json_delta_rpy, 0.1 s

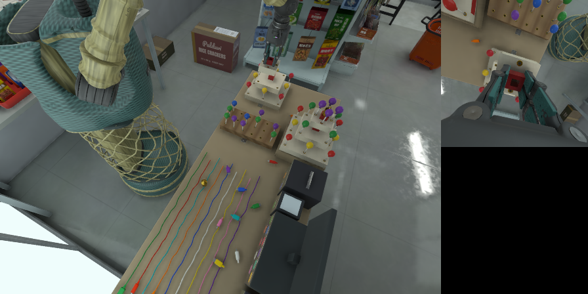R 770 -47 1099, -1 0 -100, -87 49 0, 28. Base. Camera 456 -845 1704, 6 51 -86, 100 -9 2

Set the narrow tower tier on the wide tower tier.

{"arm": {"position": {"x": 11.9, "y": 14.5, "z": 1.5}, "rotation": {"roll": -0.4, "pitch": 0.1, "yaw": -0.5}, "grip": 0.00}}
